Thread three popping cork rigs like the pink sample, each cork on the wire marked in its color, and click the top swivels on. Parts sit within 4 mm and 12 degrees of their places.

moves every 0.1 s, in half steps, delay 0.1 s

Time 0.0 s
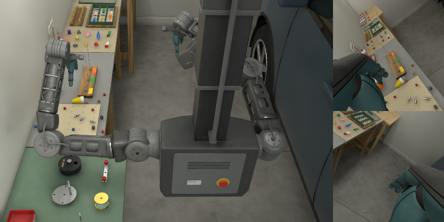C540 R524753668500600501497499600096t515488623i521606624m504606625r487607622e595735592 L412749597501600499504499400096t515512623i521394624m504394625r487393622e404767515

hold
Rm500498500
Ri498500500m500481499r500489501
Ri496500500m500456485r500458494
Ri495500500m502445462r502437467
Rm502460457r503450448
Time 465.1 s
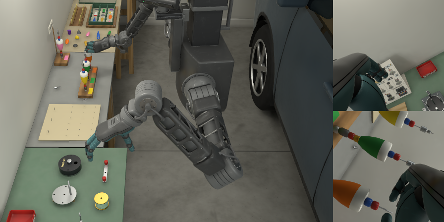C540 R402799739415521549450497414013t517527606i518566607m507543574r490541566e504711734 L470709452500600501599499516096t515512623i521394624m504394625r487393622e553727453

R540494505477530510500
R538494507477530510500
R538498509477530508500
R537496511477530508500
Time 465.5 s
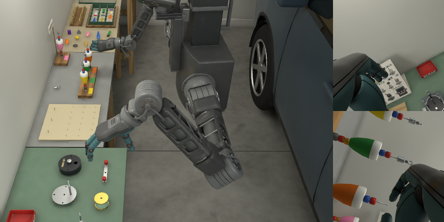C540 R411798740425525561434482427013t517527606i518566607m507543574r490541566e505709734 L470709452500600501599499516096t515512623i521394624m504394625r487393622e553727453

R535496514477530508500
R535494516479530510500
R536496518479530510500
R536496518477530508500
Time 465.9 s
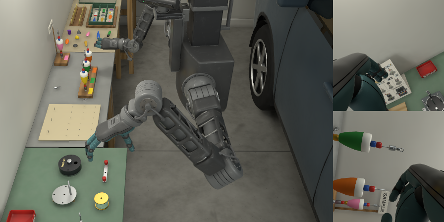C540 R419797743438532571422467447013t517527606i518566607m507543574r490541566e507707734 L470709452500600501599499516096t515512623i521394624m504394625r487393622e553727453

R534496518477532508500
R534494518477532508500
R536496518477530508500
R534494518477530510500
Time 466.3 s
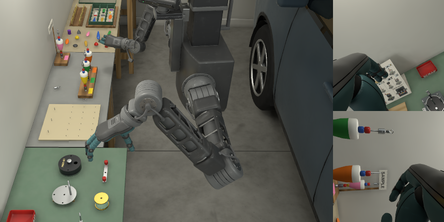C540 R427797747452541578415455472013t517527606i518566607m507543574r490541566e508706734 L470709452500600501599499516096t515512623i521394624m504394625r487393622e553727453

R534494520479530510500
R534494520479530508500
R534494520477530508500
R535494522477530508500
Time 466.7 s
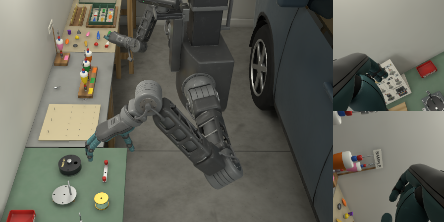C540 R435796752466551579415447498013t517527606i518566607m507543574r490541566e510703733 L470709452500600501599499516096t515512623i521394624m504394625r487393622e553727453

R535494522477530508500
R535494522477530508500e507478493
R534494520477530508500
R534494520479530508500
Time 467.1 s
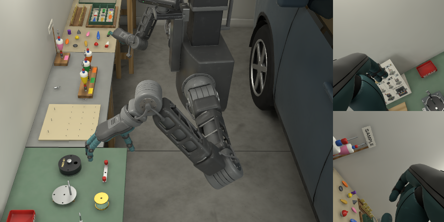C540 R443795756479563575421444525013t517527606i518566607m507543574r490541566e513699732 L470709452500600501599499516096t515512623i521394624m504394625r487393622e553727453

R535494522479532508500
R535494524477532508500
R535494524477530508500
R537494524477530508500
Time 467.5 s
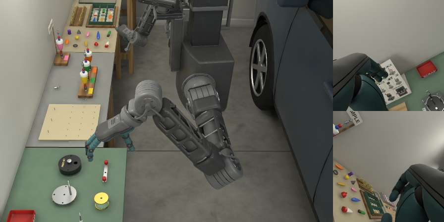C540 R450794761491574567433446551013t517527606i518566607m507543574r490541566e516695731 L470709452500600501599499516096t515512623i521394624m504394625r487393622e553727453

R537494522477530508500
R535494522477530508500
R535494524477530508500
R535494526477530508500
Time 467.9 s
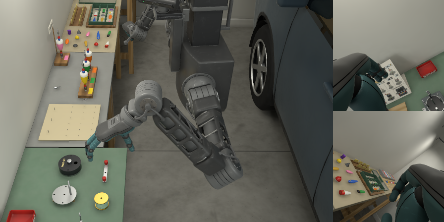C540 R458794765499584555450452572013t517527606i518566607m507543574r490541566e521689729 L470709452500600501599499516096t515512623i521394624m504394625r487393622e553727453

R537494526477530508500
R537494524477530508500
R537494524477530508500
R535494524477530508500
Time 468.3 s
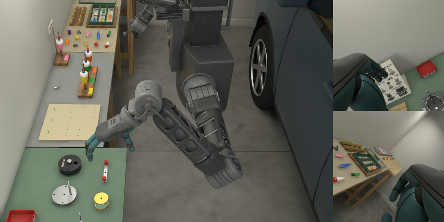C540 R466793770504592540470463588013t517527606i518566607m507543574r490541566e526685727 L470709452500600501599499516096t515512623i521394624m504394625r487393622e553727453

R535496524477530508500e514480485
R537494526479530508500
R539494525479530508500
R539496525477530508500
